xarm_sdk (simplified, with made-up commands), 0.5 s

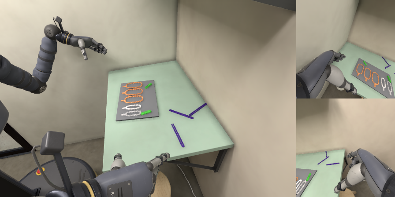R 551 -209 153, 26 71 -65, 95 -30 6, 72, tips 15 -12 123, 16 105 124, 6 44 79, -10 40 71, -21 38 66. L 436 406 178, 42 -64 -64, -82 -57 3, 96, tips 15 12 123, 21 -106 124, 4 -106 125, -13 -107 122, -28 -104 102. Base. Camera 553 -401 491, 12 75 -65, 97 -23 -10
right.set_servo_cartesian([550.9, -209.1, 153.3, 175.1, -49.3, 76.2])
right.set_gripper_position(634)
right.move_thumb(15.1, -12.2, 123.0)
right.move_index(15.5, 105.0, 124.0)
right.move_middle(6.0, 43.7, 78.5)
right.move_ring(-9.8, 39.7, 71.2)
right.move_little(-21.3, 37.8, 66.0)
left.set_servo_cartesian([436.0, 405.6, 178.3, 177.6, -50.1, -53.2])
left.set_gripper_position(850)
left.move_thumb(15.0, 12.0, 123.1)
left.move_index(21.1, -105.6, 124.2)
left.move_middle(4.0, -106.2, 125.3)
left.move_ring(-12.6, -106.9, 121.5)
left.move_little(-28.2, -104.4, 102.2)
base.move(0.0, 0.0, 0.0)

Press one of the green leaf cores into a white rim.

right.set_servo_cartesian([551.0, -209.0, 153.3, 175.1, -49.3, 76.2])
right.set_gripper_position(426)
right.move_thumb(15.2, 4.7, 122.6)
right.move_index(15.5, 86.7, 119.6)
right.move_middle(5.8, 42.9, 75.1)
right.move_ring(-9.8, 40.7, 66.2)
right.move_little(-21.3, 38.8, 60.0)
left.set_servo_cartesian([443.6, 382.2, 174.2, 177.2, -49.6, -56.2])
